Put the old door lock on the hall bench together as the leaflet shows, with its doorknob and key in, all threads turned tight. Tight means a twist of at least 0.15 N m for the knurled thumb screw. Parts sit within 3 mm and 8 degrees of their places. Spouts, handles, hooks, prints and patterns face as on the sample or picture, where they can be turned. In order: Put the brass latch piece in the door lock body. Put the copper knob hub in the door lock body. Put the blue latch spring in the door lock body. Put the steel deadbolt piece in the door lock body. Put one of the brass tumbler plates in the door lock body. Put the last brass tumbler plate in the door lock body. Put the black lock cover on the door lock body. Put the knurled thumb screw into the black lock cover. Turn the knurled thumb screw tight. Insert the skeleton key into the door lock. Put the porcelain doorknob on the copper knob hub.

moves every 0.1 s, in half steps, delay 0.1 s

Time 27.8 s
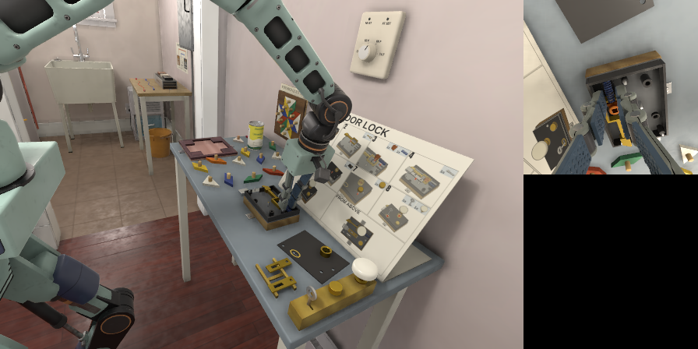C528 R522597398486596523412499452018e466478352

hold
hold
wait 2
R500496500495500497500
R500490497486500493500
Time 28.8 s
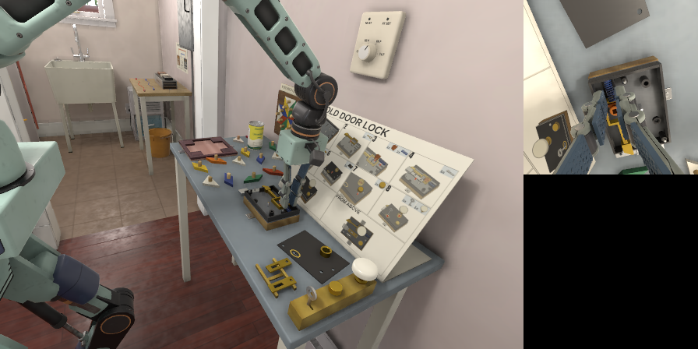C528 R522594397495599508412499452014e462473360

R502498499490500495500
hold
hold
R500500500
R500500500500500500486
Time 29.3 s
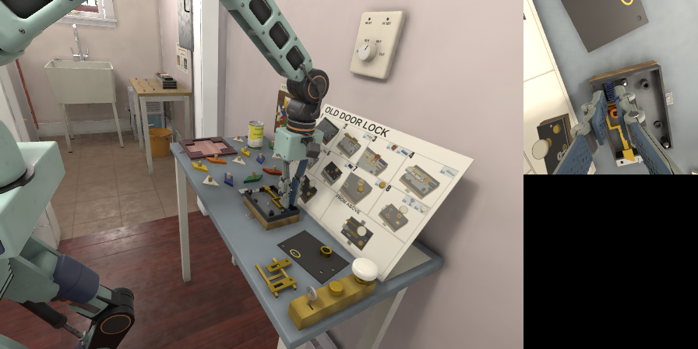C528 R522594397499600500412499452014e459471366

hold
hold
hold
R500502500
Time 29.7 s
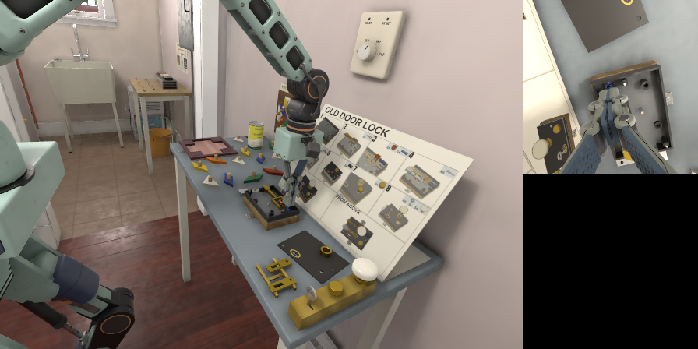C528 R522594397499600500412499452000e459471366

R500510500
R500520500
R500526500
R499534498
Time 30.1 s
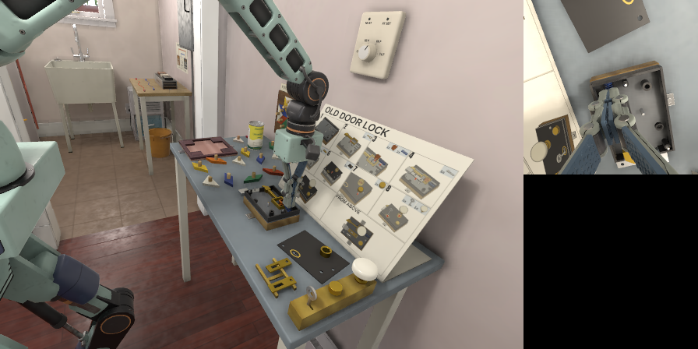C528 R522595397500600500412500452000e459472366

R499544498
R499552498
hold
R499554498
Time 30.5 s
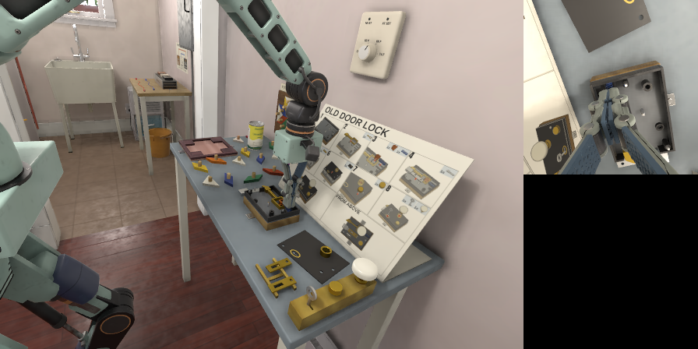C528 R522595397500600501412501452000e460473365

hold
hold
R498516501
R498494501
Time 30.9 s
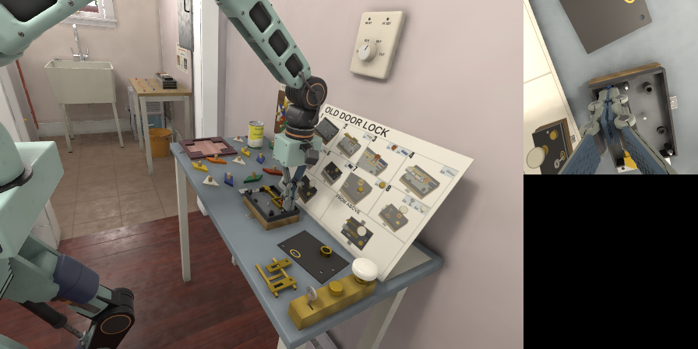C528 R522597397500600500412500452000e461474366

R495472504498500501500
R489454509
R474464522
R459486538
